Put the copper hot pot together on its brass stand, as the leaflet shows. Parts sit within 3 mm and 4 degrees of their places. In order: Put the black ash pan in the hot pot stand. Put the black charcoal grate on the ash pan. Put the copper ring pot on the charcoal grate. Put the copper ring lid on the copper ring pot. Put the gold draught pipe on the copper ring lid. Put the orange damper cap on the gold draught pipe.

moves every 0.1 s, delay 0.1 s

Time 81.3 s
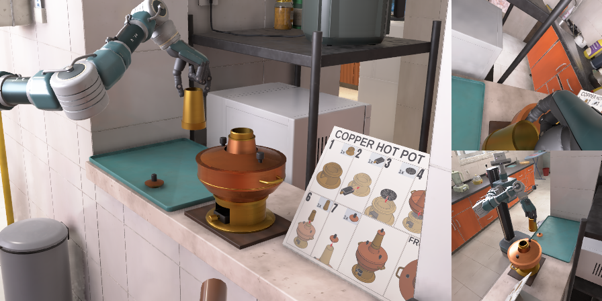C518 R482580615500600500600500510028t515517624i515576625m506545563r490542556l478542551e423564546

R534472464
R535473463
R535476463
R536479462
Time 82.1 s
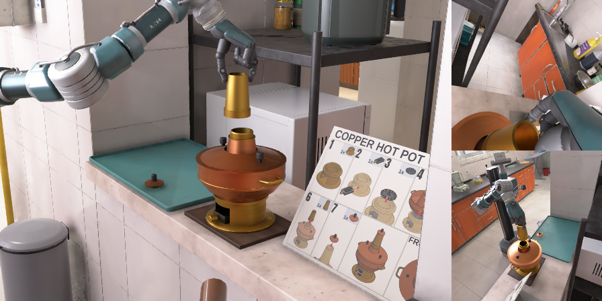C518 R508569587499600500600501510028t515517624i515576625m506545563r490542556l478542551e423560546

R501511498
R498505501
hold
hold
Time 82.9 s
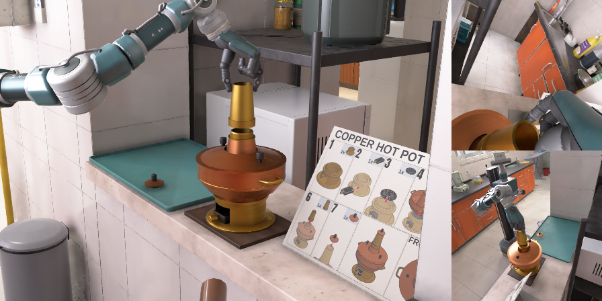C518 R509573586500600500600500510028t515517624i515576625m506545563r490542556l478542551e423562545

R498504502
R498504501
R498504501
R498504501
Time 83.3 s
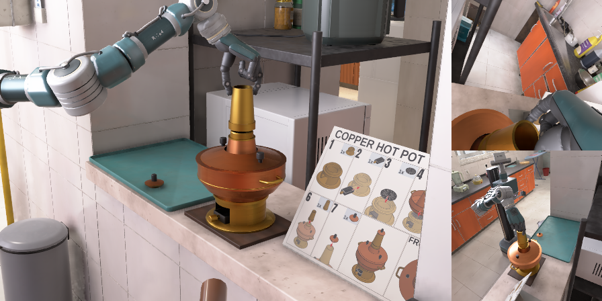C518 R509575587500600500600500510028t515517624i515576625m506545563r490542556l478542551e422563545

R499504501
R499504500
R499504500
R498504500
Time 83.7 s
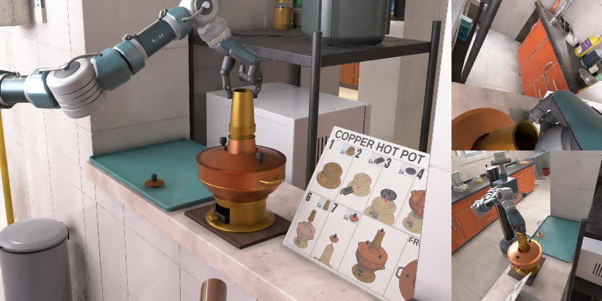C518 R509577587500600500600500510028t515517624i515576625m506545563r490542556l478542551e422564544

R498504501
R498504501
R498504501
R498503500
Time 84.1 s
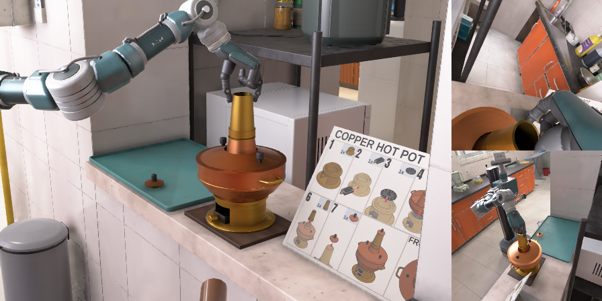C518 R509580587500600500600500510028t515517624i515576625m506545563r490542556l478542551e422565543

hold
R499501500
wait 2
Rt502517497i502483497
R498500501t501506499i501494499
Rt500499500i500501500
R498498501t500499500i500501500
R499493500t500498500i500502500
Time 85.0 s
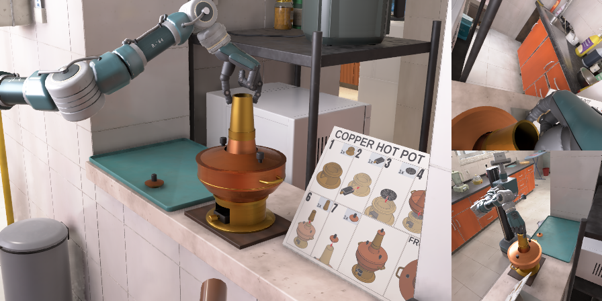C518 R509580587500600500600500510031t515515624i515577625m506545563r490542556l478542551e422565543

R498485501t500498500i500502500
R495473503500501500500t500495500i500505500m500500502r500499501l500499501
R490467508500502500500t500493500i500507500m500499505r501497503
R479478518500504500500t500495500m500500506r500498506l500499504
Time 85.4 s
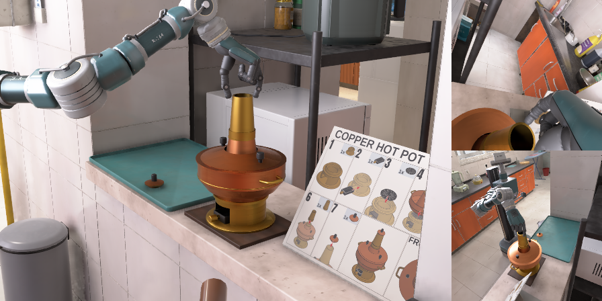C518 R509573588500600500600500509036t515512624i515581625m506545564r490542557l478541551e423561546

R468497529500504500500m500500506r500499505l501499504e499499498
R461515535500504500500m500500506l501499506e497506492
R460525536500504500500m500499505r500500502e497508492
R461532535500504500500r500500502l501499504e499512495
